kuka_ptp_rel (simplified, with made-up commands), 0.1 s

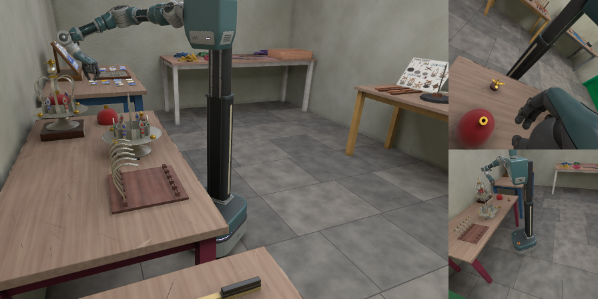R joints 34 89 -57 63 -64 102 28, 272 -590 995, 0 0 -100, -55 83 0, 15, tips 15 32 124, 23 62 125, 6 62 125, -10 40 66, -22 39 59. Torso joints 818. Base. Camera 1319 845 1308, -79 -46 -40, -51 86 3

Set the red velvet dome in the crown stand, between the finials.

GRIP(14.9)
SET_base({forward -4.2, left -12.0, turn_left -0.85})
